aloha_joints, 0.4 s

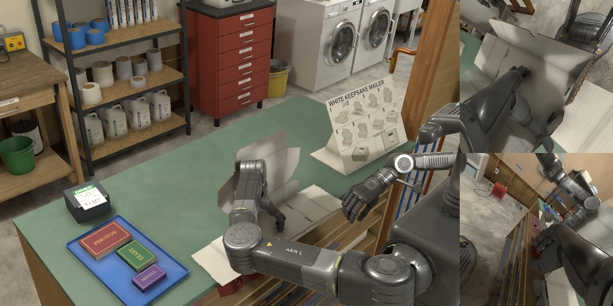R joints 32 79 -44 133 107 -40 -45, 307 -166 930, 11 29 -95, 20 93 31, 26, tips 15 26 124, 21 70 126, 4 63 125, -12 63 122, -28 64 109. L joints 80 20 -79 74 89 -87 -65, 511 75 895, 20 35 -92, 42 81 40, 96, tips 15 36 106, 21 -130 107, 4 -131 108, -13 -131 104, -31 -125 83. Torso joints 288. Base. Camera -196 867 1869, 61 -58 -54, -68 -73 1
[1.398, 0.344, -1.380, 1.286, 1.551, -1.514, -1.143, 1.00, 0.015, 0.036, 0.106, 0.021, -0.130, 0.107, 0.004, -0.131, 0.108, -0.013, -0.131, 0.104, -0.031, -0.125, 0.083, 0.564, 1.374, -0.768, 2.322, 1.861, -0.693, -0.780, 0.27, 0.015, 0.026, 0.124, 0.021, 0.070, 0.126, 0.004, 0.063, 0.125, -0.012, 0.063, 0.122, -0.028, 0.064, 0.109, 0.288, 0.000, 0.000, 0.000]

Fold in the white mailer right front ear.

[1.394, 0.336, -1.399, 1.283, 1.534, -1.518, -1.141, 1.00, 0.015, 0.036, 0.107, 0.021, -0.130, 0.107, 0.006, -0.131, 0.110, -0.013, -0.131, 0.104, -0.031, -0.125, 0.083, 0.522, 1.302, -0.856, 2.198, 1.870, -0.652, -0.938, 0.12, 0.015, 0.032, 0.124, 0.021, 0.061, 0.126, 0.004, 0.054, 0.125, -0.012, 0.055, 0.122, -0.027, 0.056, 0.109, 0.289, 0.000, 0.000, 0.001]
